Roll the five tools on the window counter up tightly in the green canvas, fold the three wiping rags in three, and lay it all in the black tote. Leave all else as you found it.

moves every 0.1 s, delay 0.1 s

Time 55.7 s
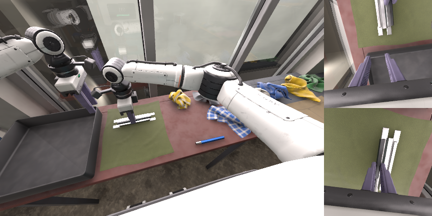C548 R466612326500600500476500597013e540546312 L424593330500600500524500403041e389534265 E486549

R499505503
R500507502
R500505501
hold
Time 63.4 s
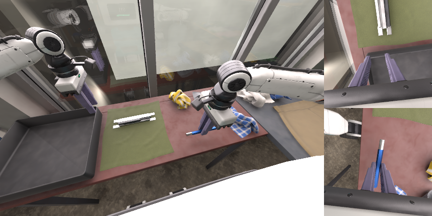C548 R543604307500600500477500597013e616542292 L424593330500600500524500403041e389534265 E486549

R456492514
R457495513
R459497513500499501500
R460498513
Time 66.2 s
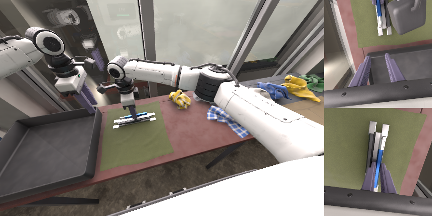C548 R466614334500600500476500597013e537547311 L424593330500600500524500403041e389534265 E486549

hold
R500500500500500500510
R500500500500500500505
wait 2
R500499500
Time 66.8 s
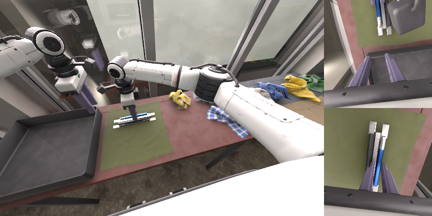C548 R466614334500600500476500597018e537547311 L424593330500600500524500403041e389534265 E486549

R500496500
R500492500
R500489500
R501489502500500500507
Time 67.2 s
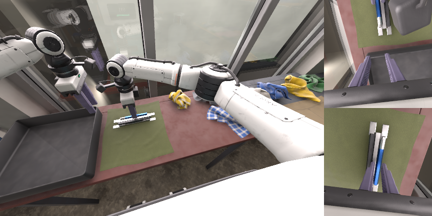C548 R466612334500600500476500597018e537546311 L424593330500600500524500403041e389534265 E486549

R504489505
R507490509500500500514e504490503
R511490514
R515490520500500500521
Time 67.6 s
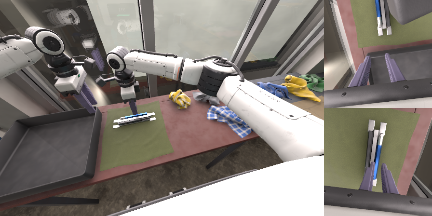C548 R468607337500600500476500597026e539543312 L424593330500600500524500403041e389534265 E486549

R517490523
R514492518
R507496509
hold
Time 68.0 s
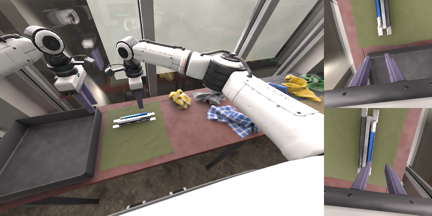C548 R474603345500600500476500597039e542540313 L424593330500600500524500403041e389534265 E486549

hold
R502500501500507500500 L502500501500492500500
R505500501500515500500 L504500503500485500500
R506501502500517500500 L505501504500483500500
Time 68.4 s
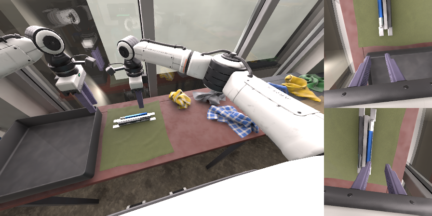C548 R475603346500600500483500599039e543540313 L425593331500600500531500405041e389534265 E486549

R506501502500517500500 L505501504500483500500
R505500502500517500500 L504501504500483500500
R505500502500517500500 L503502504500483500497
R505500502500517500500 L504502505500483500500
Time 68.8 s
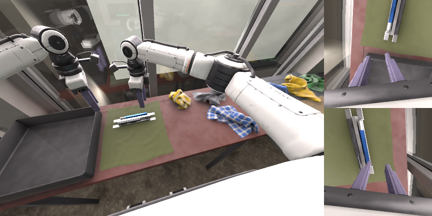C548 R477603346500600500509500600039e545541314 L426593332500600500555500416041e391534267 E486549

R505500503500517500500 L504502505500483500500
R505500503500517500500 L504502505500484501500e505496504
R505501503500517500500 L504503506500484500500
R504501503500516500500 L504503506500483500500
